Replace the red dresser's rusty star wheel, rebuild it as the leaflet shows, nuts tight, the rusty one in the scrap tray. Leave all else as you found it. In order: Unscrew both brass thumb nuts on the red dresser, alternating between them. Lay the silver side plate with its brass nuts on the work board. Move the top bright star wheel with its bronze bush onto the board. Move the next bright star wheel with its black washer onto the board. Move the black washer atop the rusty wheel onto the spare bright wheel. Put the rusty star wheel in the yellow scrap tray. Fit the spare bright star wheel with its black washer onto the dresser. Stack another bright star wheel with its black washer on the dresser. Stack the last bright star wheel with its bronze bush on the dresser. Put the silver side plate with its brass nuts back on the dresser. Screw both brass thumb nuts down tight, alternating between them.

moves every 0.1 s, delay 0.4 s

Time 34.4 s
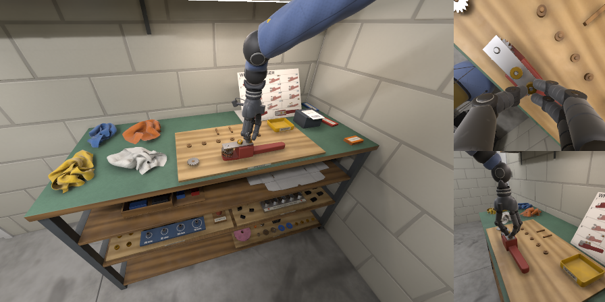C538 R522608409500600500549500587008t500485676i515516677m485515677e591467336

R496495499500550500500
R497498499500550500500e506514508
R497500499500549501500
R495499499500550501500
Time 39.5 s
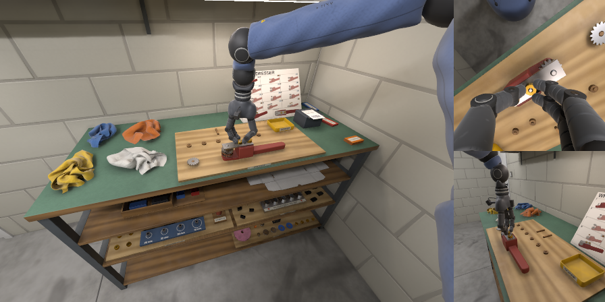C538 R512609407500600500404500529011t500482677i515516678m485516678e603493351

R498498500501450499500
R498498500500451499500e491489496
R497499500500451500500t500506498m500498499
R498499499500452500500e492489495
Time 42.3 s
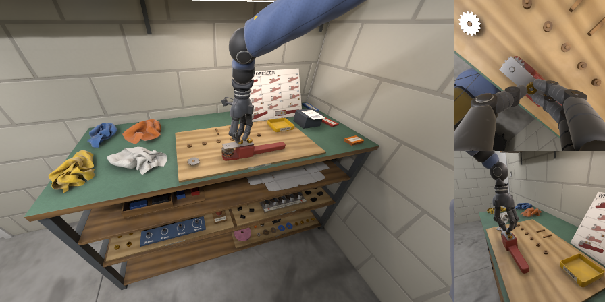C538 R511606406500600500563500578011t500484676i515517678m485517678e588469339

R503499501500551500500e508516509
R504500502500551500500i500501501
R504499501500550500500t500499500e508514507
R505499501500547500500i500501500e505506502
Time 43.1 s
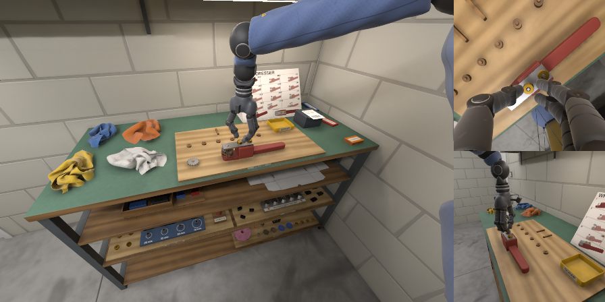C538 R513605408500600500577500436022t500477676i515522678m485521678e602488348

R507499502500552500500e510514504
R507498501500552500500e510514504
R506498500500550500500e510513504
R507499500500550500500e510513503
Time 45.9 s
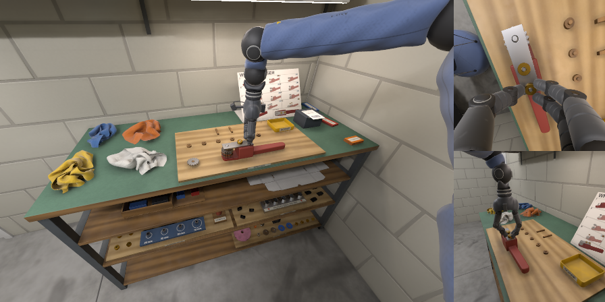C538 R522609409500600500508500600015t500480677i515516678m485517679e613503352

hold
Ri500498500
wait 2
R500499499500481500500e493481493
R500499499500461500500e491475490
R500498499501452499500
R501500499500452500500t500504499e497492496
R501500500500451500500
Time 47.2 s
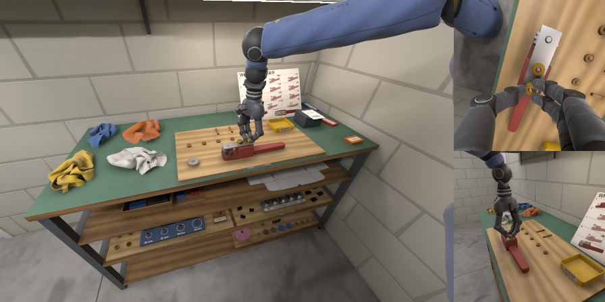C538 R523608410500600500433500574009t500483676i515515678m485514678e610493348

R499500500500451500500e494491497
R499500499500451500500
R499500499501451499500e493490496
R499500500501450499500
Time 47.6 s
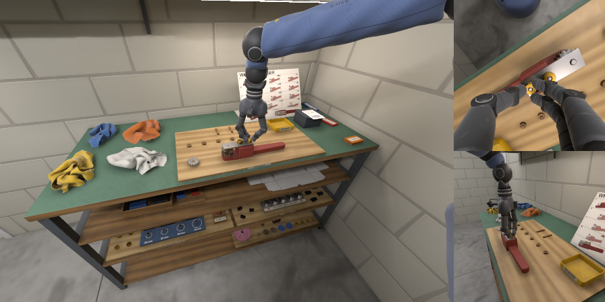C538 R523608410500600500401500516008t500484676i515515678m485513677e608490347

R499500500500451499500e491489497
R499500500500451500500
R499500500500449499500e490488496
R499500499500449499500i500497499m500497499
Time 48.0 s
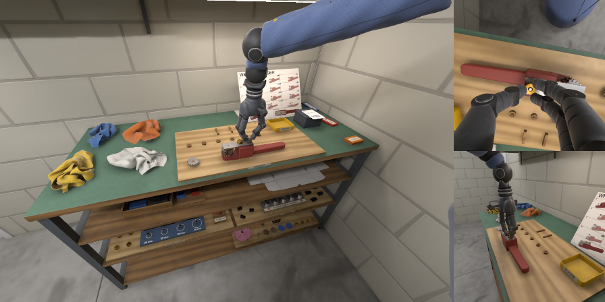C538 R523608410500600501411500454007t500484676i515515678m485513677e606486346

R498500499500448499500e487487495
R499500499500449500500
R499500499501449500500e488487494
R499500499501449499500
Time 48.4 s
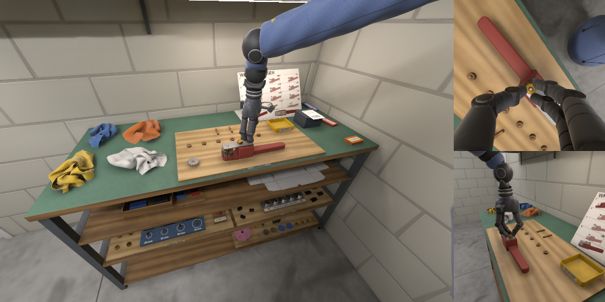C538 R522608411500600500475500403007t500485676i515515678m485512677e601480343

R499500499501449499500
R499500499500448500500e486488495
R499500499500449500500
R499500499501449499500
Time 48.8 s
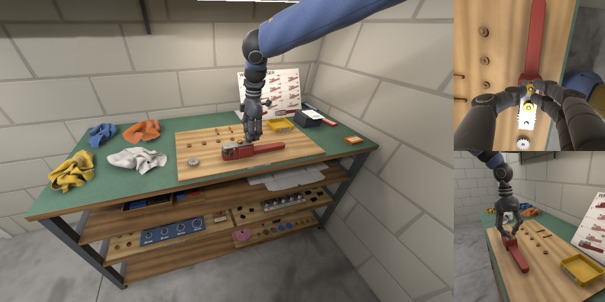C538 R522608411500600500540500408007t500485676i515515678m485513677e597475341

R499500499501450500500
R499500499501450500500e495497499
R499500499501450500500e500502501
R499500499500450500500e501503502
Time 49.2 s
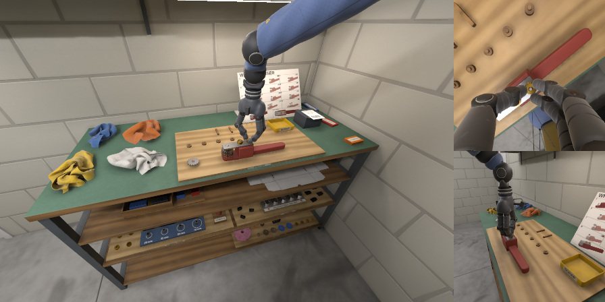C538 R522608410500600500592500461007t500485676i515515678m485513677e591468338

R499500499500451499500e501503503
R499500499501451499500e502503503
R499499499501453500500e503503502
R499498499500469500500t500500499i500499500m500499500e505505503
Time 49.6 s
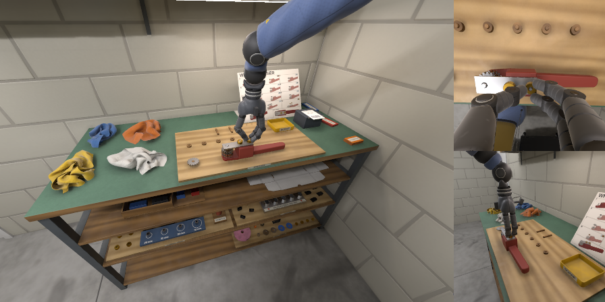C538 R522608410500600500594500533007t500485676i515515678m485512677e588465336

R498496500500491500500t500496500i500503500m500504500e510510506
R497495500500517500500t500493501i500506501m500508501e528528515
R497493500500538501500i500507500m500509500e535537520
R500494500500548501500t500496501m500507500e526530516
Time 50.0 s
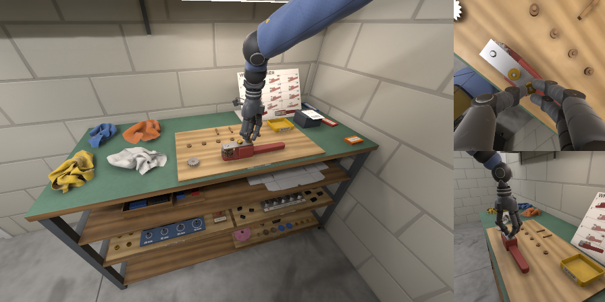C538 R522608409500600500550500587007t500484676i515515678m485513678e589466336

R499494499500551500500i500502500m500503500
R497495499500551500500
R496496500500550500500
R497499499500550500500e505514508
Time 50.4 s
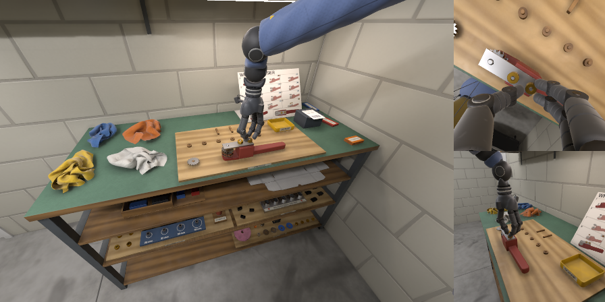C538 R522606410499600500576500565019t500478676i515520678m485520678e598474340

R496500499500549500500
R495499499500550500500
R495498499500550500500e503514509
R495498498500549500500e503513508
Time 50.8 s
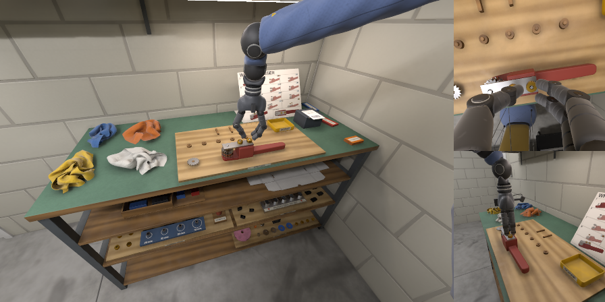C538 R521605410500600500600500495022t500478677i515522678m485522678e603481343

R495499497500548500500e503513508
R494499497500548501500e502513508
R494499498500548501500e501512507
R493499497500548500500
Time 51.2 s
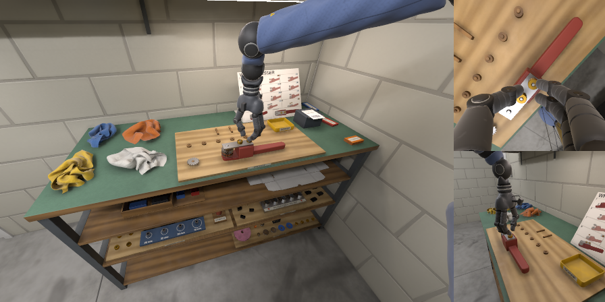C538 R519605410500600500571500429022t500478677i515521678m485522678e605486346

R493499497500547500500
R493499497500549500500
R495499497500549500500e501512507
R494498496500548500500e500510506
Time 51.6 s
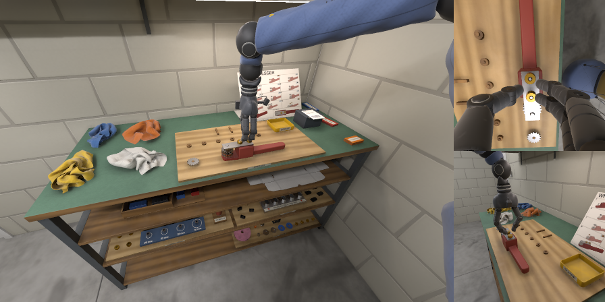C538 R517605409500600500507500400022t500478677i515521678m485522678e606491349

R494499496500548500500e501511506
R494499496500548501500e501511506
R496499497500549501500e502511505
R496499497500547500500e501511505
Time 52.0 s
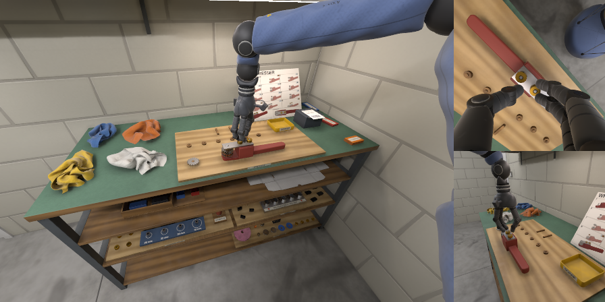C538 R515605408500600500433500426022t500478677i515521678m485522678e606497352

R496499497500545500500e501511505
R496498497500544500500e498499501
R498498497500544501500e498494498
R498498497500545501500
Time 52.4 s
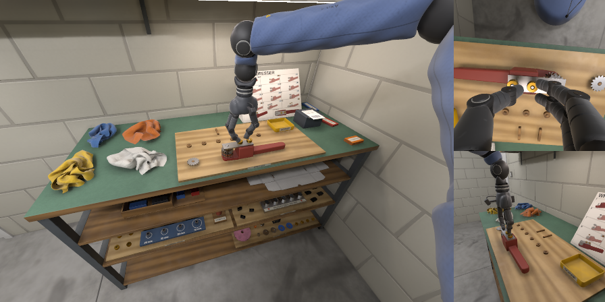C538 R513605407500600500402500479022t500478677i515521678m485522678e607499354

R499500498500545500500e502509504
R499502499500546500500
R498503498500547500500e502512505
R498505498500547501500e501507503
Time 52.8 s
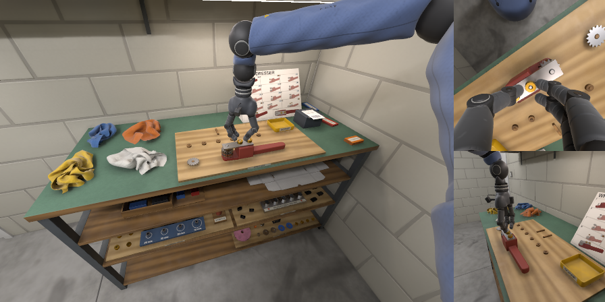C538 R512605406500600500414500551022t500478677i515521678m485522678e607500354

R498505498500546501500e498497499
R498504498500539500500t500505500i500495500m500495500e498497500
R498502498500523500500e499497499
Rt500505500i500495500m500495500
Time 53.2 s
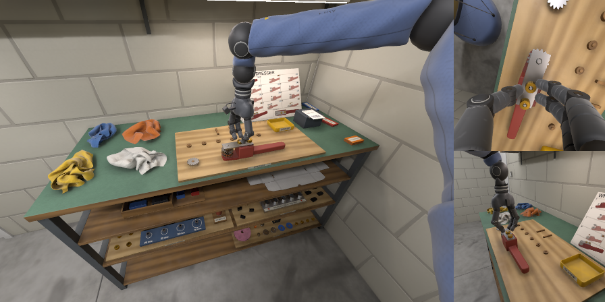C538 R512606406500600500458500591022t500478677i515521678m485522678e607503355

Rt500505500i500495500m500499500
Rt500501500i500499500m500499500
Rt500504498i500497498m500496498
Rt500504498m500495498
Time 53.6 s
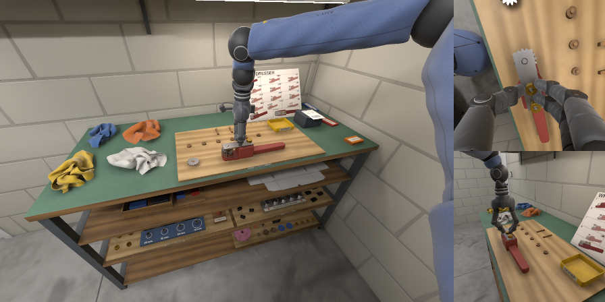C538 R512608406500600500502500600015t500481677i515518678m485519678e606501355

Rt500506498i500495498m500494498
Ri500496499m500495499
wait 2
R500499499500481499500e492480492
R501499500500461499500e490473489
R500498499501452499500
R501499500500451500500e497490495
R501499501500452500500
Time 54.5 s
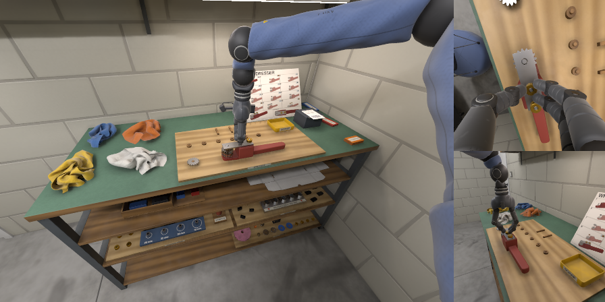C538 R511608406500600500499500600011t500483677i515516678m485517678e605497353

R500499500500454500500
R499499500500456499500
R499499501500455499500
R499499500500452500500
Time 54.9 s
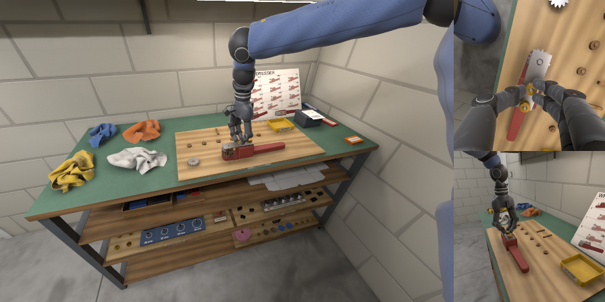C538 R512608406500600500442500582010t500484677i515515677m485516678e603492351

R499499500500451500500
R499499500501451500500e493490496
R498499500501451500500
R498499500500451499500e490488496
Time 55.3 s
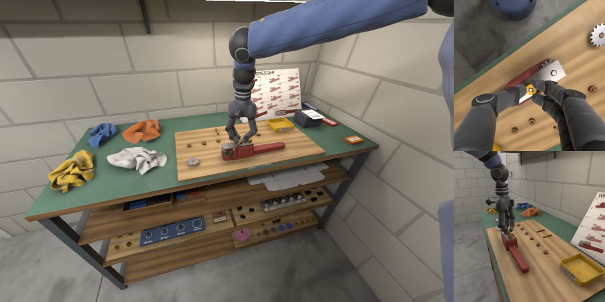C538 R512608407500600500404500527009t500484677i515515677m485516678e601488349

R498500500500450499500
R497500500500450499500e489488495
R498500499500449500500
R497499499500448500500e489488494
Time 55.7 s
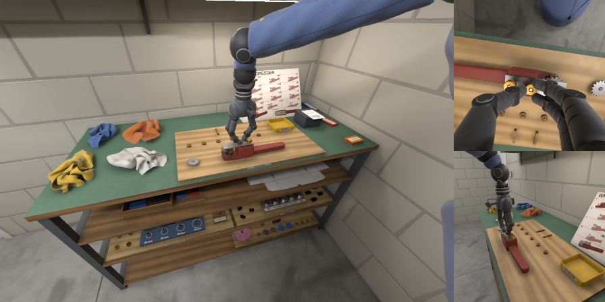C538 R512608407500600500410500457009t500484676i515515677m485515677e599484347

R497499499501449500500
R497500499501449500500e487487494
R498500498500449499500
R498499498500449499500
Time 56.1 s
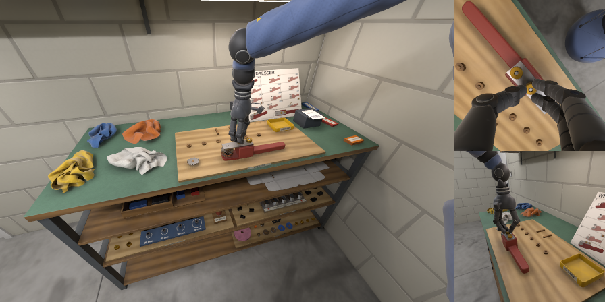C538 R512608408500600500463500407008t500484676i515514677m485515677e594478345

R498499498500448500500e487488493
R498500498500448500500
R499500498500449500500
R499499498501449500500e485488492
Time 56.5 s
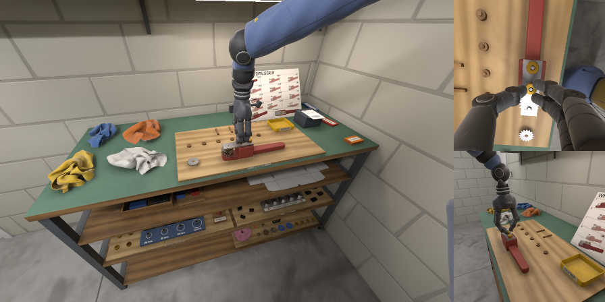C538 R511608408500600500545500411008t500484676i515515677m485514677e587470341

R499499498501450500500
R499499498501450499500e492495498
R500500498500450499500i500497499e499502502
R500500498500451500500e502503503
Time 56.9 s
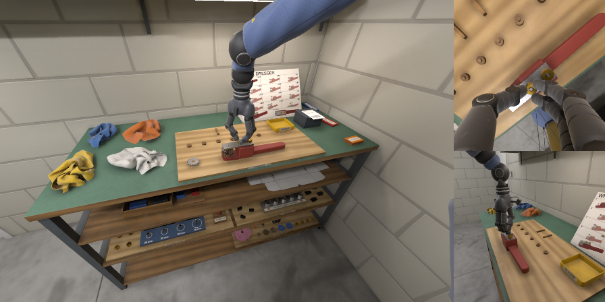C538 R511608407500600500591500459008t500485676i515515677m485515677e583466338

R500500498500451500500e502503502
R500500498500451499500e501503503
R500499499500453499500e501503503
R500498499500469500500t500501500i500499500m500499500e504505504
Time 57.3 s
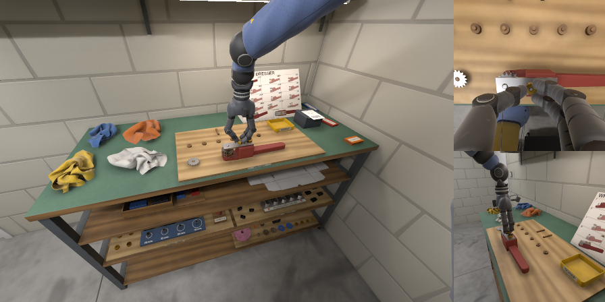C538 R511608407500600500592500540007t500485676i515515677m485514677e579462335

R499496499500490500500t500499500i500501500m500501500e510509506
R498495499500517500500t500498500i500503500m500502500e530528519
R497493500500540500500t500496500i500504500m500504500e547551532
R500494500500550500500t500495500i500505500m500504500e541550529
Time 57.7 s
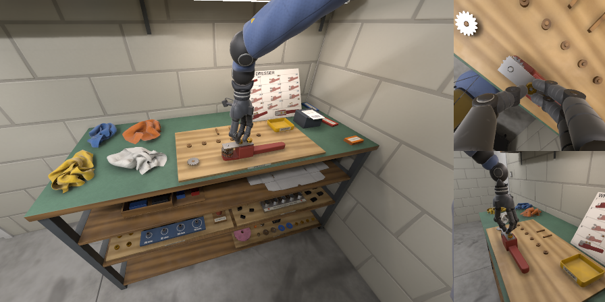C538 R511608406500600500551500586007t500485676i515515677m485514677e579462335

R500496500500551500500t500495500
R498495500500551500500t500496500
R499496499500551500500i500502500m500502500
R501499500500549500500i500501500e507514508
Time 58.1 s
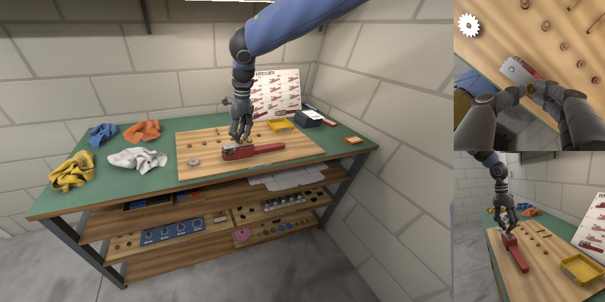C538 R511606407500600500572500569012t500482676i515517677m485517677e595478344

R503500502500550500500i500501500
R504499502500551500500i500501501
R504499501500549500500e506510504
R504498501500545500500e503504501
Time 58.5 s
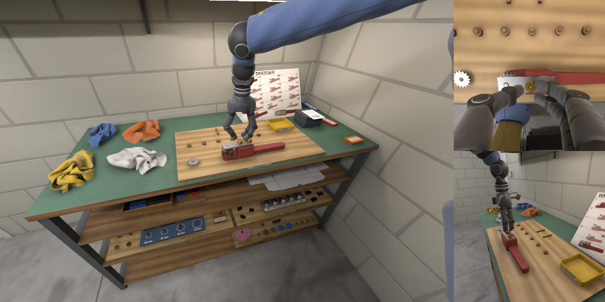C538 R511605407500600500599500511020t500478676i515520677m485520678e599483347

R504498500500546500500e505507502
R505499501500548500500e509512504
R507500502500550500500e510514505
R508499502500551500500e511515505
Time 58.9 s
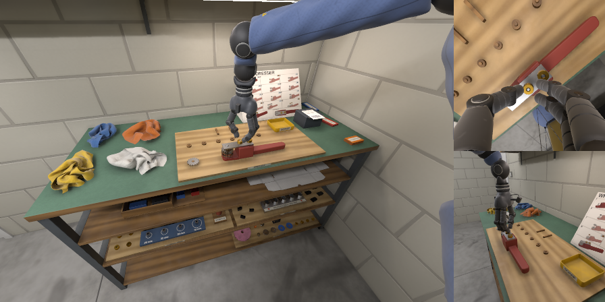C538 R513605408500600500576500435021t500478676i515522678m485521678e602488348

R507498500500552500500e510514504
R506499500500552500500e509514504
R506498500500550500500e509513503
R506499500500550500500e509513503
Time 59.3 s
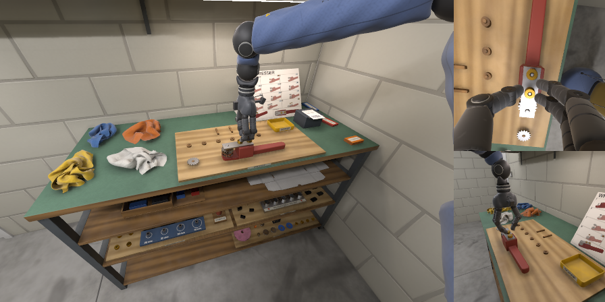C538 R516605409500600500514500401021t500478676i515522678m485521678e606493350

R505499500500550500500e508512503
R505499499500549500500e507512504
R504498499500549500500e507512503
R504499499500549500500e506512503
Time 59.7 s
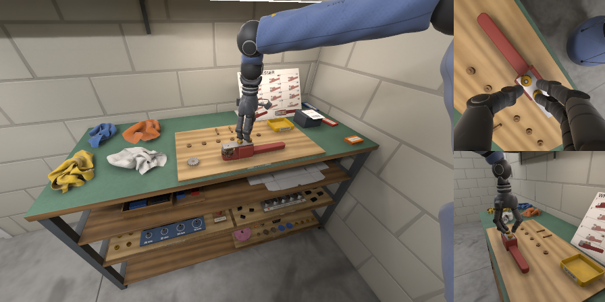C538 R519605410500600500450500413021t500478676i515522678m485521678e609496351

R502499499500548500500e503503500
R501498498500546500500e500494497
R500498498500545500500
R500499498500547500500e503507502
